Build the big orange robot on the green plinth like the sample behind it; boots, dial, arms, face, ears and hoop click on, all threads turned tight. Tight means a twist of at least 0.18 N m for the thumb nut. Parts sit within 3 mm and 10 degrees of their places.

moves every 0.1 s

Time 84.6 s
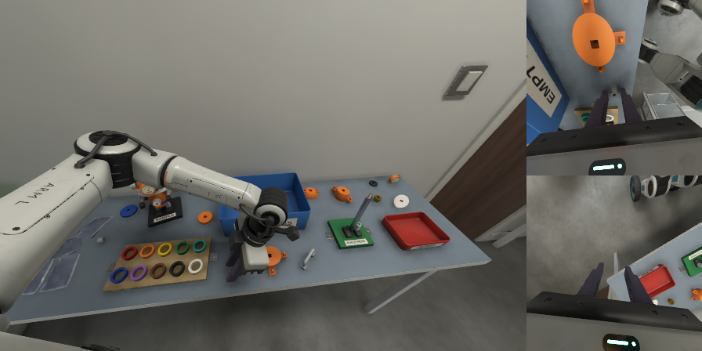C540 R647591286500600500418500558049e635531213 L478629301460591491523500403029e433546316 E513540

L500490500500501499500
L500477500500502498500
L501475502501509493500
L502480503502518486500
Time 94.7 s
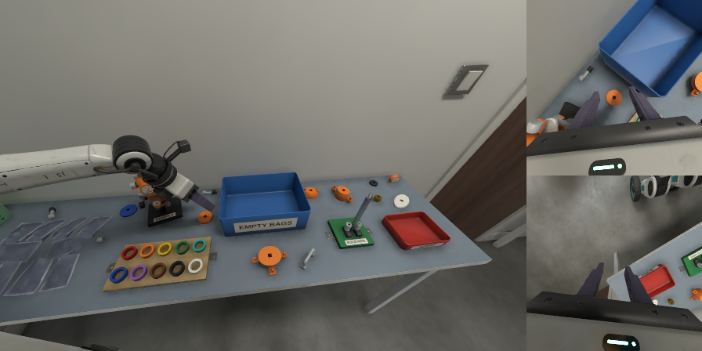C540 R647590286500600500418500558049e636531213 L451614348524591533582499443070e375540281 E513540

L498524500500499501500e502502504
L500510500
hold
hold
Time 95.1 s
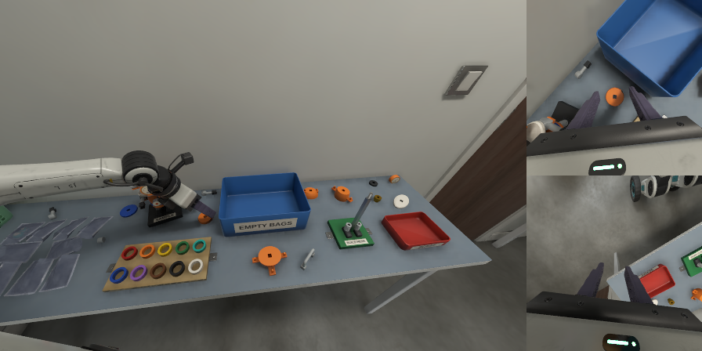C540 R647590286500600500418500558049e635531213 L450620348523591533582500443070e376541282 E513540

hold
L499511501500497500500
L498522501500493500500
L499524501
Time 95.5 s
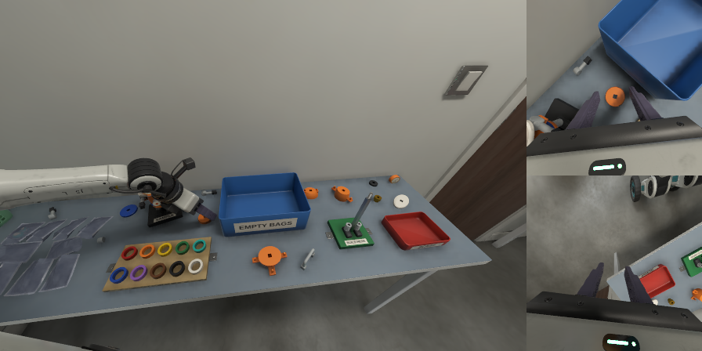C540 R647590286500600500418500558049e635531213 L450626348521592535586500449070e377542283 E513540

L500519500
L499511499
hold
L500500500
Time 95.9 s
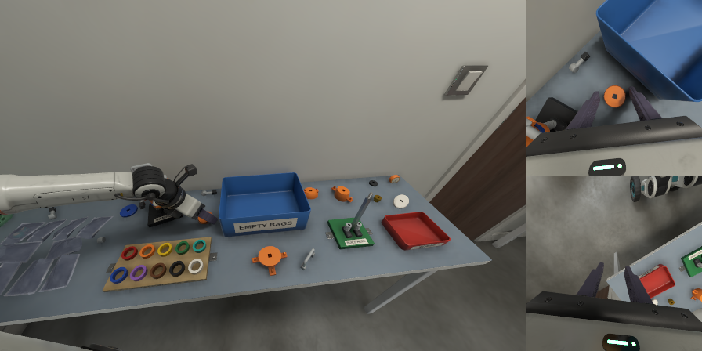C540 R647590286500600500418500558049e635531213 L450630348521591535586500449070e378544284 E513540

L500500500500499500469
hold
hold
hold
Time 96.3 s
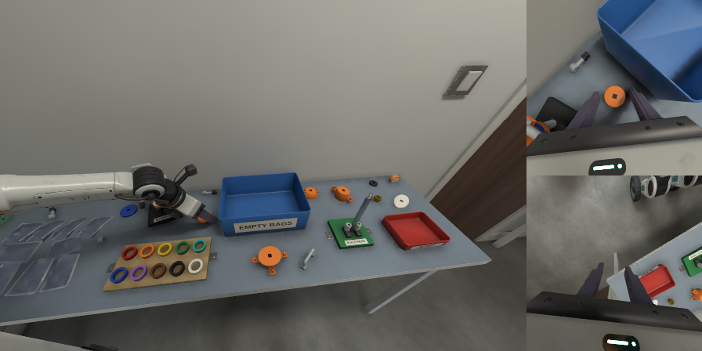C540 R647590286500600500418500558049e635531213 L449630348520591535586500449063e378544284 E513540

hold
hold
hold
hold
L500488500500500500490
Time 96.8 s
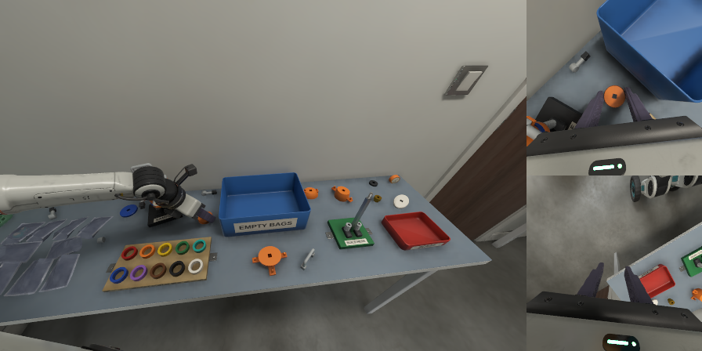C540 R647590286500600500418500558049e635531213 L449630348520592535586500449051e378544284 E513540

L500474500
L500457500
L502445500
L513442498500502500500e502484502
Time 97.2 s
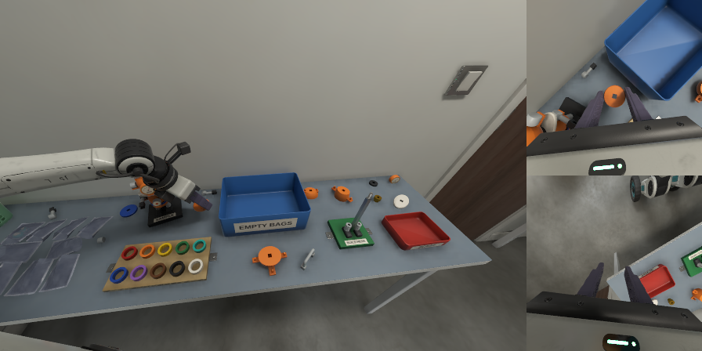C540 R647590286500600500418500558049e636531213 L450610348521591535586500449051e376540281 E513540

L528448496500504500500e511482514
L546464494500506500500
L560480492499508500500
L566486491500509500500
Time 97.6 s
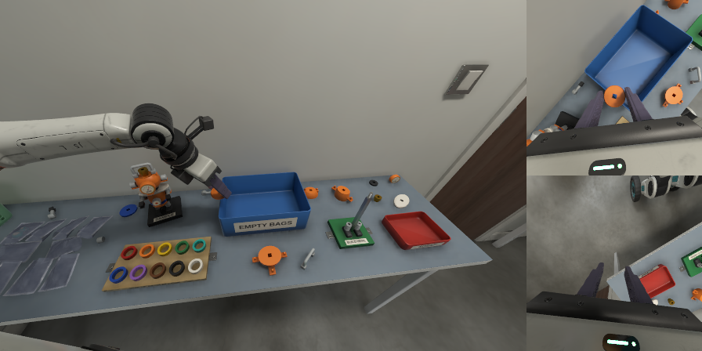C540 R647590286500600500418500558049e635531213 L472595345524592532581500441051e384533292 E513540

L566488490500509500500
L566487490500509499500e547488533
L567487490500509499500e549487529
L566487491501509499500e553489525
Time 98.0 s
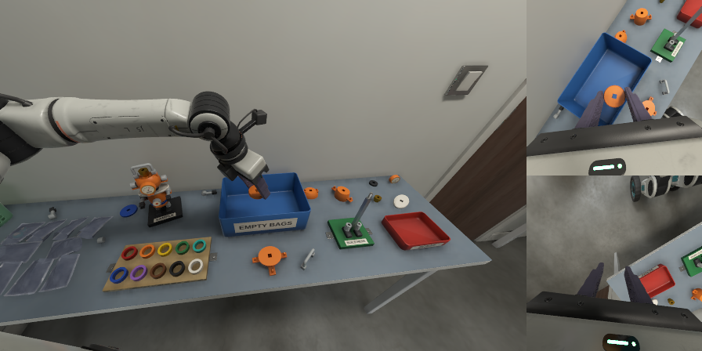C540 R647590287500600500418500558049e635531213 L501590341528592529572500430050e405528307 E513540

L566487490500509499500e554490520
L566487490500509499500
L566486490501509499500
L566487490501509499500
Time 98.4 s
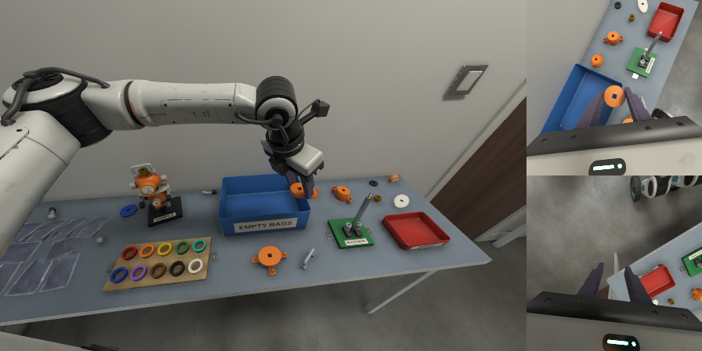C540 R647590286500600500418500558049e635531213 L530584337531592525562500421050e430524314 E513540

L565487490500509499500
L564487491500509499500
L560488492501508499500
L548490493501507499500
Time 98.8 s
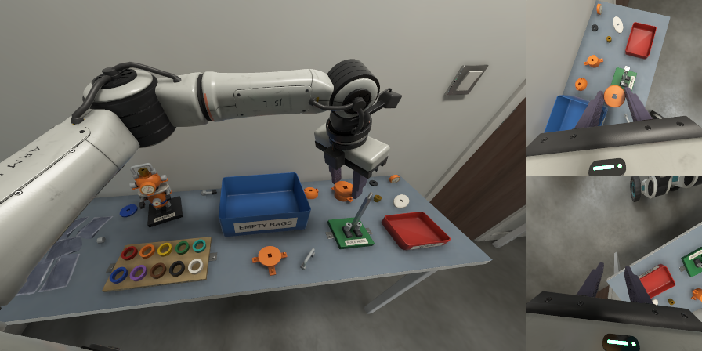C540 R647590286500600500418500558049e635531213 L556579332534592520551500414050e456523313 E513540

L534493496501505499500
L517496499
hold
hold
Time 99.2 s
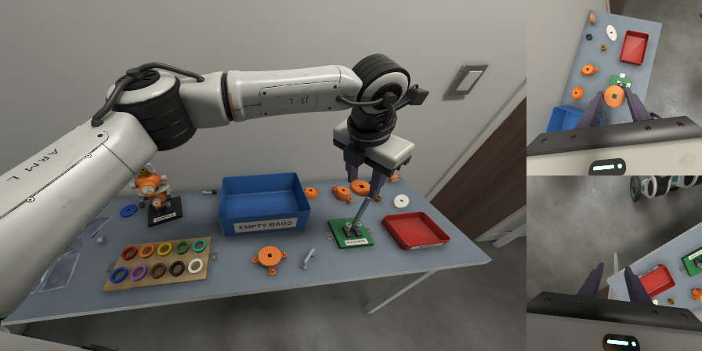C540 R647590286500600500418500558049e635531213 L563578332536591520549500413050e464523311 E513540

hold
L500500500
hold
L507501501
L520503503499501500500
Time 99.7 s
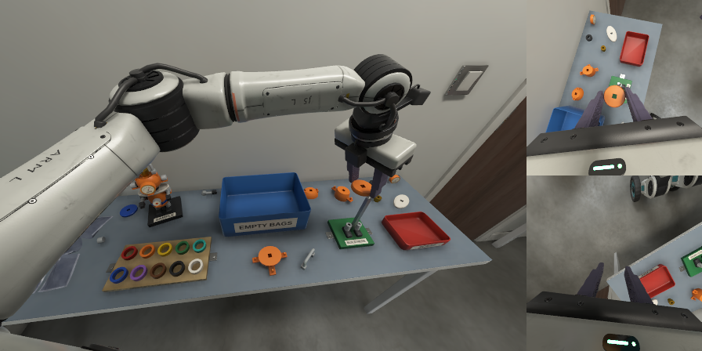C540 R647590286500600500418500558049e636531213 L565578332536591519549500413050e466523310 E513540

L525504502
L520504502
L511506502501500500500
L504511501
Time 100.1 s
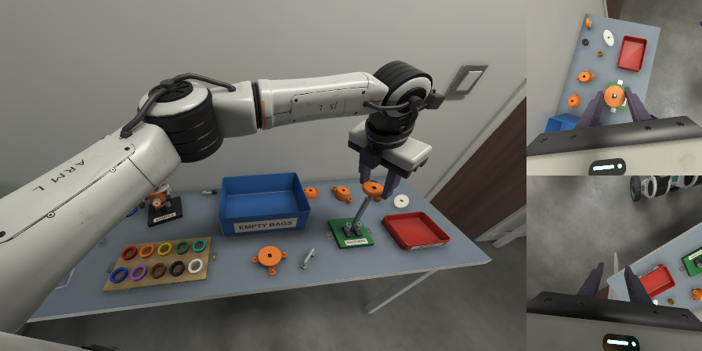C540 R647590286500600500418500558049e636531213 L573581333535592519548500412050e475525307 E513540

L501514500
L500514500
L500516500
L500520500
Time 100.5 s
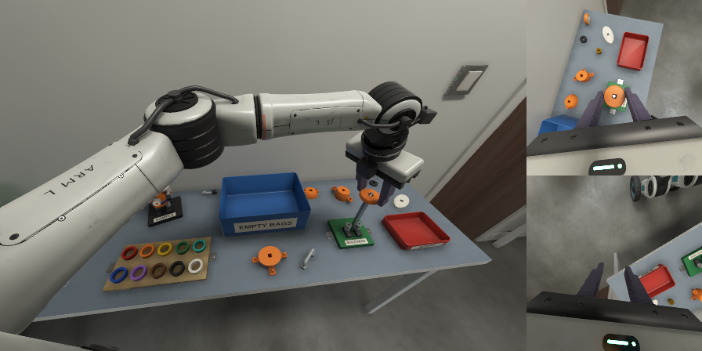C540 R647590286500600500418500558049e635531213 L573588333535592519548500412051e475528308 E513540

L500525500
L500532500
L500537500
L500538500
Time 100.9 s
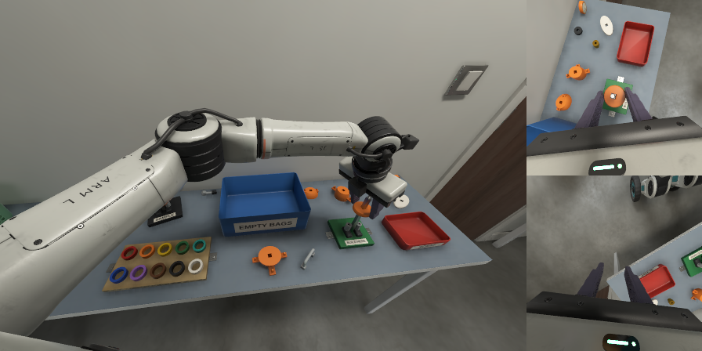C540 R647590286500600500418500558049e635531213 L573602333535592519548500412050e475535308 E513540

L500536500
L500533500
L500527500
L500519500
